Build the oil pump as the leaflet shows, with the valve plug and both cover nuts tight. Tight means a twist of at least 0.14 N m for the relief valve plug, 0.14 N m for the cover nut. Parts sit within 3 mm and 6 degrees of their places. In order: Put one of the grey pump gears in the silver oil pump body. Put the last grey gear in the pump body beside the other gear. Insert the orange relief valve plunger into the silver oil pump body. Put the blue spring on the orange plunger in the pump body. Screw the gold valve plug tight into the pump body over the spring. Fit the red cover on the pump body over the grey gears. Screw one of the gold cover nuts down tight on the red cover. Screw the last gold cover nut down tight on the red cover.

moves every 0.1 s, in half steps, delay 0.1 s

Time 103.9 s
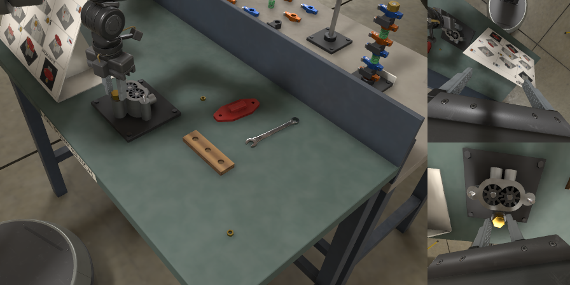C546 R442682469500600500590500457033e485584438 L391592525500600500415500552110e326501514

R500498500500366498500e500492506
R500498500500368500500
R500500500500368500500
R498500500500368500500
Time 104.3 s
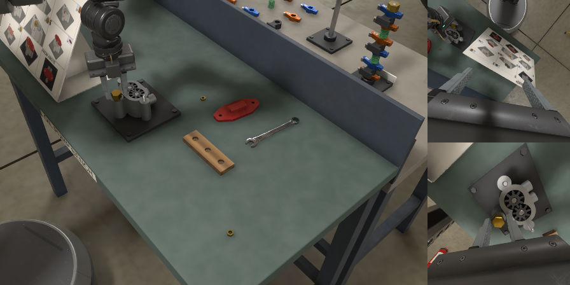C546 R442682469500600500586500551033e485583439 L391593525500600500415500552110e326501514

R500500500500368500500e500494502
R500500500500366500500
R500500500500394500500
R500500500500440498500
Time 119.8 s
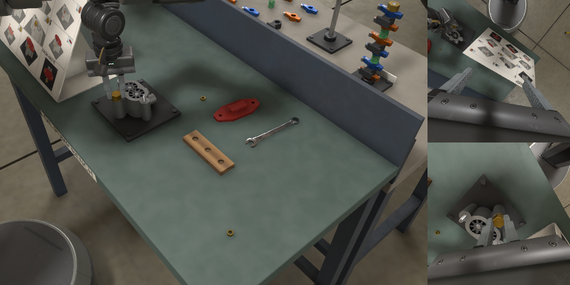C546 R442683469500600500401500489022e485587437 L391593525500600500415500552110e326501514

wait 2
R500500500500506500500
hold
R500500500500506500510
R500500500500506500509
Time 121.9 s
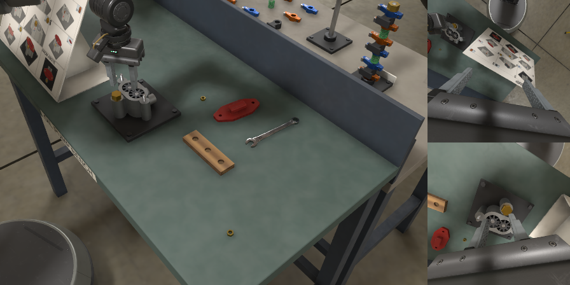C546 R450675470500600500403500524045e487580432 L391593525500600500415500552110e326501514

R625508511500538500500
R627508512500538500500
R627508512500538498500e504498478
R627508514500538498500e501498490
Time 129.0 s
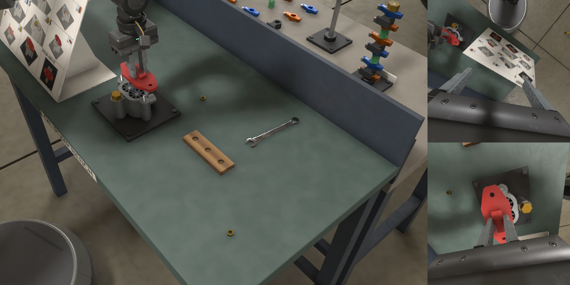C546 R454673479500600500422500437021e486574437 L391593525500600500415500552110e326501514

R481502487
R487504491
R494506496
R496508498
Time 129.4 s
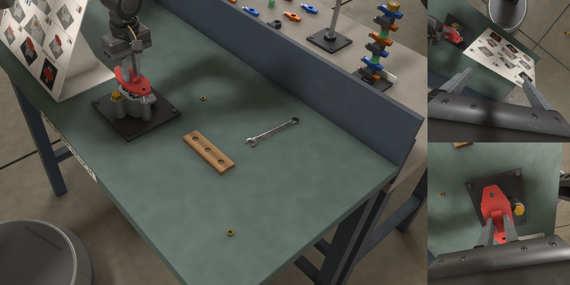C546 R451674477500600500422500437021e486574437 L391593525500600500415500552110e326501514

R498508500
R498506500
R500504500
R500506500
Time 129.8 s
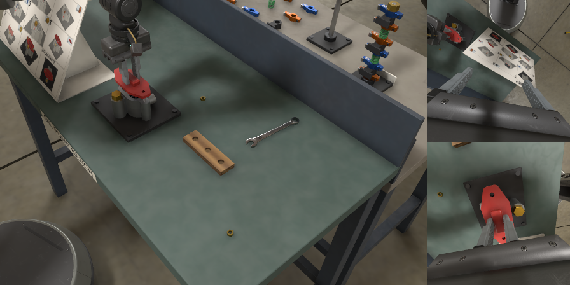C546 R451676477500600500422500437021e486575438 L391593525500600500415500552110e326501514

R500508500
R500514500
R500516500
R500516500
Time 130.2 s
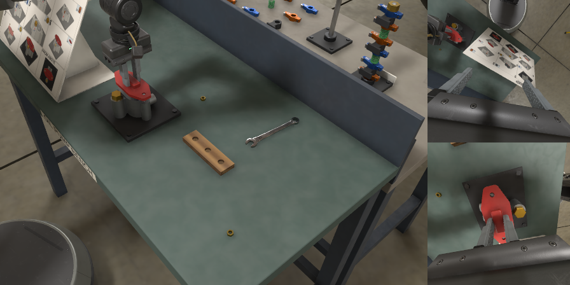C546 R451678477500600500422500437021e486577438 L391593525500600500415500552110e326501514

R500514500
R498514500
R498510500
hold
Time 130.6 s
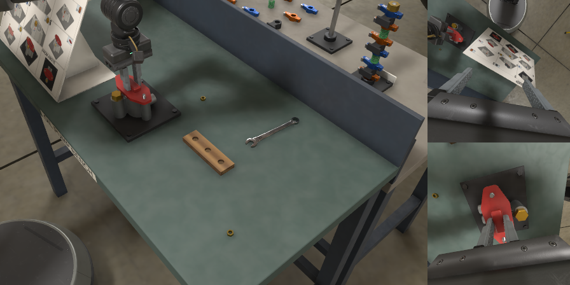C546 R451681477500600500422500437021e485579438 L391593525500600500415500552110e326501514

hold
R500502500500500500513
hold
hold
hold
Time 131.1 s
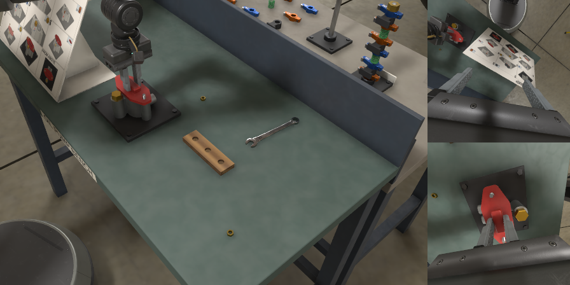C546 R451681477500600500422500437033e485579439 L391593525500600500415500552110e326501514

hold
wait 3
R500482500
R500466498500498500500
R507456488500496500500
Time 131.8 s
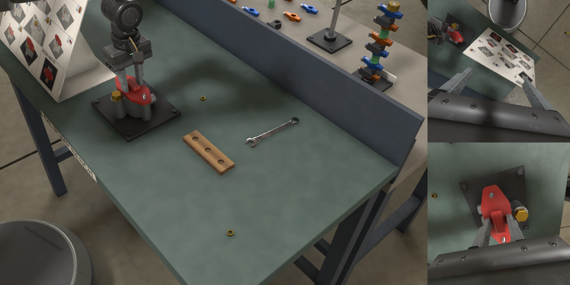C546 R451680477500600500422500437034e486578438 L391593525500600500415500552110e326501514

R516464471500492500496
R534484442500488500500e517484429
R551504416500484500500e520498401
R562518396500482500500
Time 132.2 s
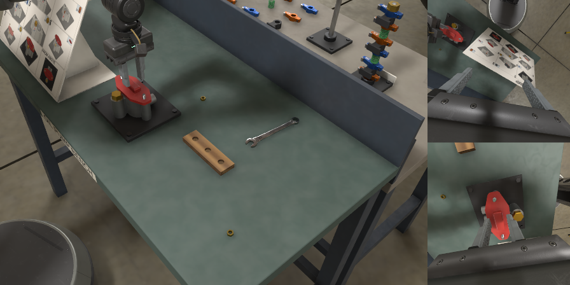C546 R455674470500600500426500433030e488574426 L391593525500600500415500552110e326501514

R569522389500482500500e511526352 Le500500498
R569522387500482500500e497528349
R569522385500482500500
R569522387500480498500
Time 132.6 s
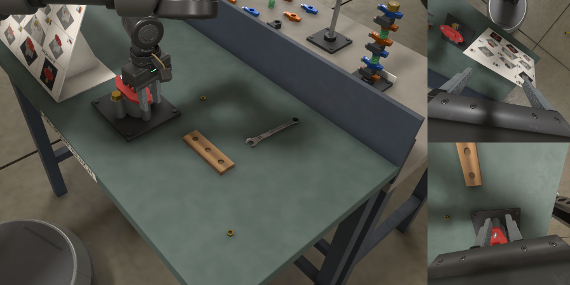C546 R467678452500600500434500425030e490578404 L392593525500600500415500552110e326501514

R569522387498480498500
R571522387498480498500
R569522387500482500500
R569522385500482500500
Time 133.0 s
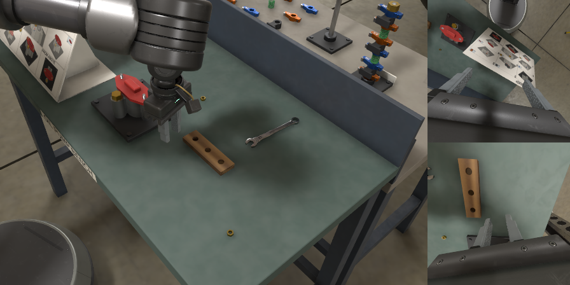C546 R482683428500600500445500416030e483581373 L391593525500600500415500552110e326501514

R569522387500480500500
R569522387500480498500
R569522387500480498500
R569520387500480500500
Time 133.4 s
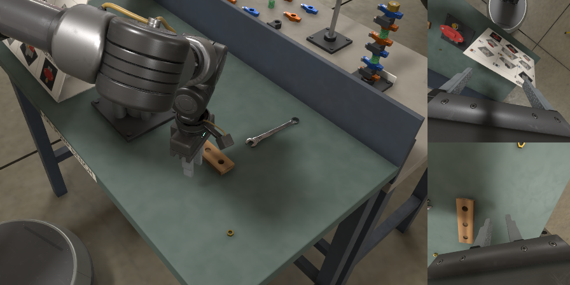C546 R495687406500600500456500410030e475581359 L391593525500600500415500552110e326501514

R568520391500480500500
R562518400500482500500
R553516416498486498500
R537512441498490498500
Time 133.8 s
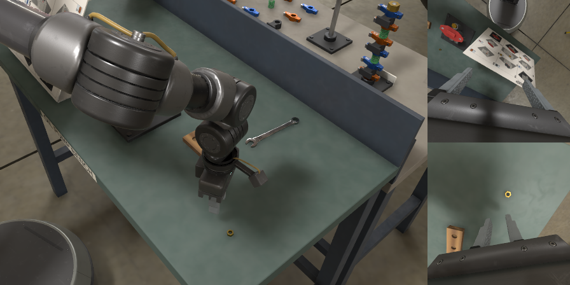C546 R506691387499600501466500406030e473580355 L391593525500600500415500552110e326501514

R521506463
R509502485500496500500
R505500492
hold
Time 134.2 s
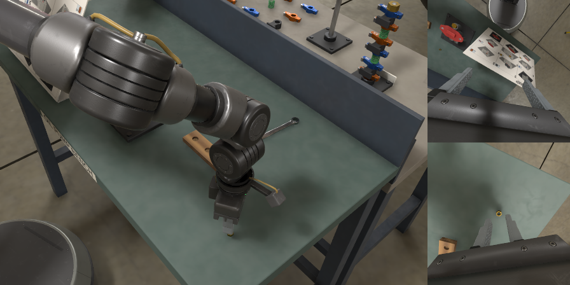C546 R512692378500600500471500404030e473580355 L391593525500600500415500552110e326501514

hold
hold
hold
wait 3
R500514500500506500500
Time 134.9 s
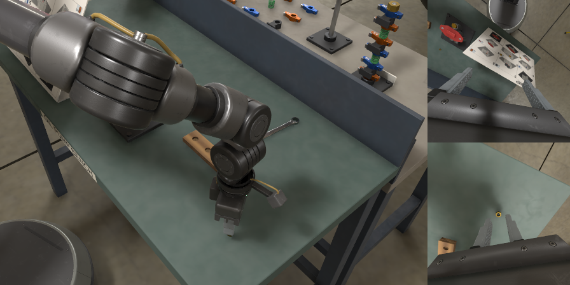C546 R512692378500600500471500404030e473580355 L391593525500600500415500552110e326501514

R500526502500510500500
R498534502500510500500
R498532502500508500500
R498528500
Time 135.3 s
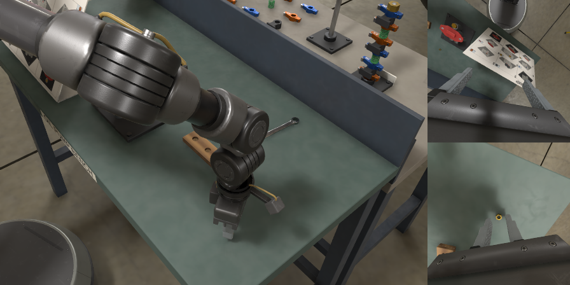C546 R512698379500600500466500406030e475581359 L391593525500600500415500552110e326501514

R500522500
R500514500
hold
hold
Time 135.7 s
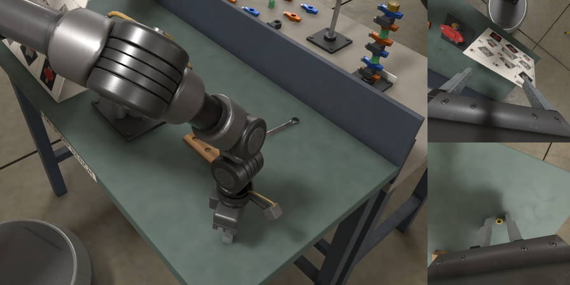C546 R512701378500600500465500406030e477582361 L391593525500600500415500552110e326501514

hold
R498498500500502498470
hold
R500498500500500500500
hold
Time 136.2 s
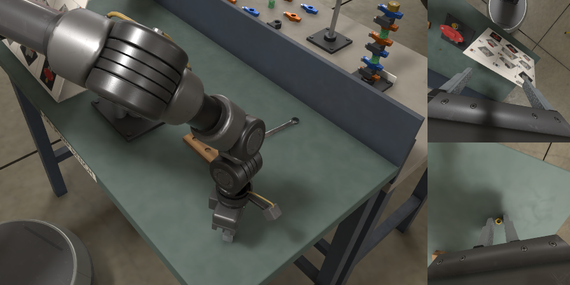C546 R512701378500600500464500407015e476582361 L391593525500600500415500552110e326501514

R500500500
hold
hold
hold
R498486502500494500500
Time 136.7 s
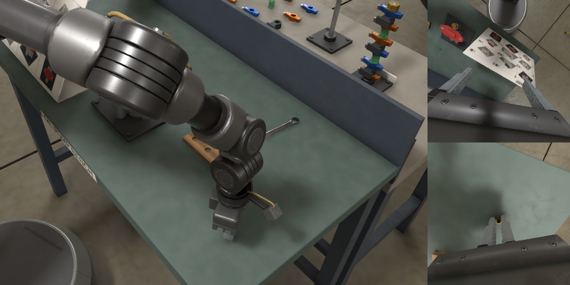C546 R512701378500600500465500406012e477582361 L391593525500600500415500552110e326501514

R498472504500486500500
R491466517500468500500
R479472535500450500500
R468478554500432500500
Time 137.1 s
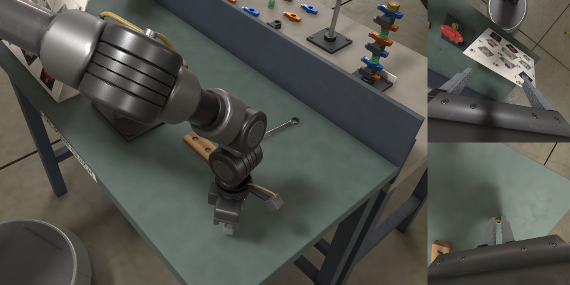C546 R510696381500600500483500401012e475581358 L391593525500600500415500552110e326501514

R461478567500420500500
R456478573500412500500
R456478575500410500500
R456480573500410500500
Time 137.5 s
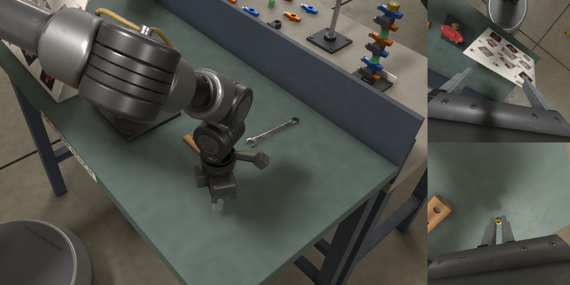C546 R503692393500600500530500405012e475580358 L391593525500600500415500552110e326501514

R456480573500410500500
R456480573500410500500
R456478575500410502500
R456478575500412502500
